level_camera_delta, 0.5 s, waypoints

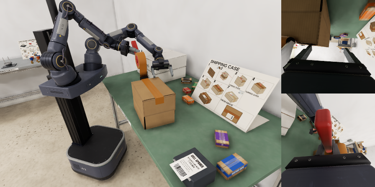R -46 287 1128, 91 35 -22, 16 -79 -60, 22. L 113 416 994, 7 45 -89, 99 4 10, 110. Base. Camera 621, -4 48 88, 100 9 0

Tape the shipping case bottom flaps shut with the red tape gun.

R503525488498500499479 L500510501503500496501 B500500500
